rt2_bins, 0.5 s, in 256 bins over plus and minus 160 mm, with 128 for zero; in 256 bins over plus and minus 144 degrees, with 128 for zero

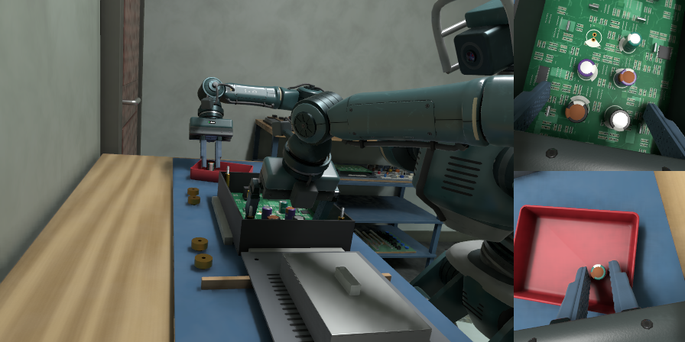R 545 -314 38, -1 51 -86, 100 1 -1, 24. L 455 65 39, 1 -45 -89, -100 -1 0, 110. Base. Camera 648 643 272, -22 -94 -24, -97 20 10

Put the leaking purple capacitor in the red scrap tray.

0 127 132 154 128 128 128 195 128 128 128 128 128 128 0 128 128 128
